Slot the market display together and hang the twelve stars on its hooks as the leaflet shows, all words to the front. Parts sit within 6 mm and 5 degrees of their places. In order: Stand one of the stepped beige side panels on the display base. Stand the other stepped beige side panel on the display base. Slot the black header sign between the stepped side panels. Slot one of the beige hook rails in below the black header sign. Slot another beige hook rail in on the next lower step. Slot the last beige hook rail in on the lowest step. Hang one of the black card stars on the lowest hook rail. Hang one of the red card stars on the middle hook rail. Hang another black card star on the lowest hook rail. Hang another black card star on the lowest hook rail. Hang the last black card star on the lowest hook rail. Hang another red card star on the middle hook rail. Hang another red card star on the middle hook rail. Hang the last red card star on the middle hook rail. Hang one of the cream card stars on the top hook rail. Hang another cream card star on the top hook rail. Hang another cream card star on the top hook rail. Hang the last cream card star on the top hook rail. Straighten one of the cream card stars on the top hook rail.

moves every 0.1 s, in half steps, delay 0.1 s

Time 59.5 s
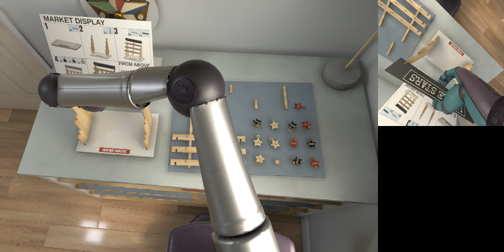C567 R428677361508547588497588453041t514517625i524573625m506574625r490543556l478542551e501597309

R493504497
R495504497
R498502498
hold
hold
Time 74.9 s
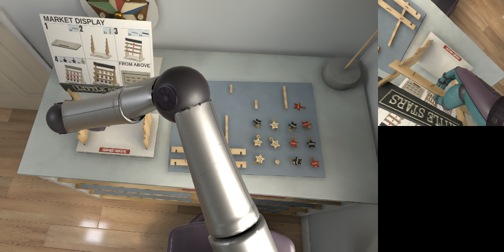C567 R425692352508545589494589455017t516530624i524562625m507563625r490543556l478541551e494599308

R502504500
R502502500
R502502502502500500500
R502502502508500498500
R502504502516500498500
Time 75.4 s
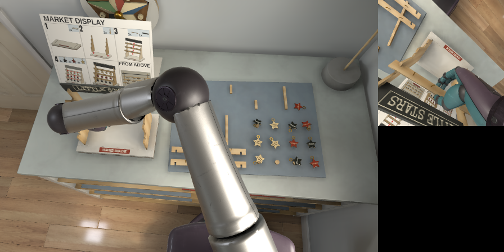C567 R425693352508545589494589455017t516530624i524562625m507563625r490543556l478541551e494600308

R502506500524500499500
R502506498530500497500e468504487
R502508498530500497500
R502508498530500497500
R503508497526500498500
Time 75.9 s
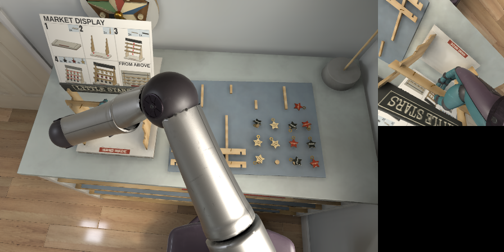C567 R425694353509529595496596472017t516530624i524562625m507562625r490543556l478541551e489600306

R503506495526500498500
R501508496530500497500
R502512498536500496500
R501514496534500496500
R501512494526498498500
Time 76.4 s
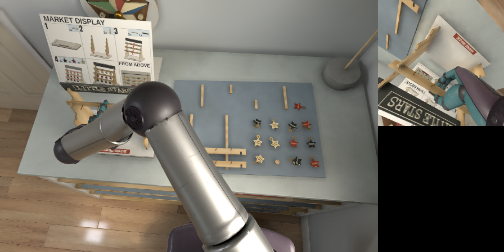C567 R425695353509508599498600492017t516530624i524562625m507563625r490543556l478541551e482602303

R501506494516498500500
R503504495
hold
hold
R501500496
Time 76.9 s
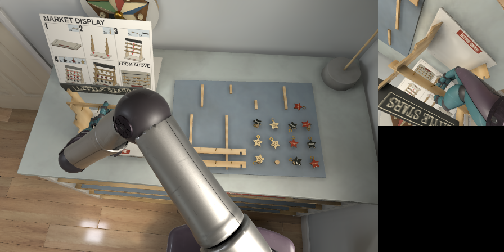C567 R425696353509498600498600502017t516530624i524562625m507562625r490543556l478541551e477604301

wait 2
Rt500508498i499496499m500497499
Rt500501500i500499500m500499500
Rt500498500i500502500m500502500
Rt500497500i500504500m500505500
Rt500494500i500509500m500508500r500499502l500499501
Rt500494500r500499504l500499504
Rt500497500i500504500l500499503
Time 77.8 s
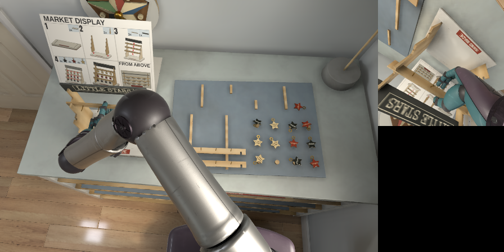C567 R425697352509498600498600502030t515524625i524569626m507569625r490542557l478541552e477604300

Rr500499506l501499505
R503498495t500501500
R502498489r500499505l501499504
R500498475r500500502l500500502
R499496459i499500500r500500501
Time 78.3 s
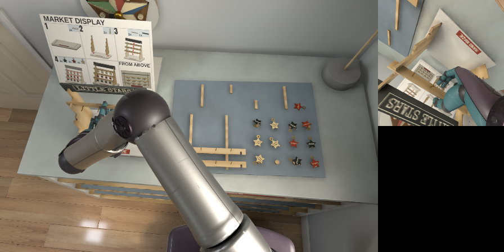C567 R425697352509498600498600502033t515523625i524571626m507571625r490540565l479539559e477604300

R500492436498500500500e489492488
R505484413494502499500e495480487
R527484410484500502500r500500501e518464496
R559494427467500501500e557450516
R592508454453500502500e594446534
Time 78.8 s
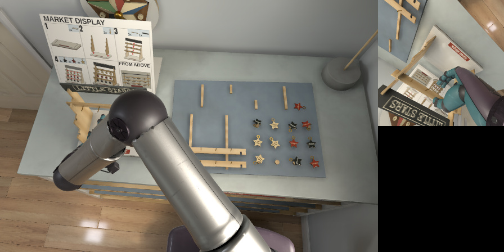C567 R426695338508503600498600497033t515523625i523571626m507571625r490540566l478539559e476601298

R611518475443500503500e620450542
R616522486441498503500e633456541
R617524490440498506500e642468539
R615526490440500506500e645478534
R615526492440500506500e649492532
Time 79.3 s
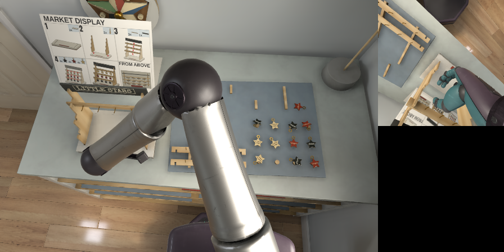C567 R448701333507541591497591459033t515523625i523571626m507571625r490540566l478539559e499591306

R616526494442498505500e649504525
R616528494442498505500e653522522
R618530494440498506500e656542520
R616530496440498506500e651556515
R616530496440500506500e643566508
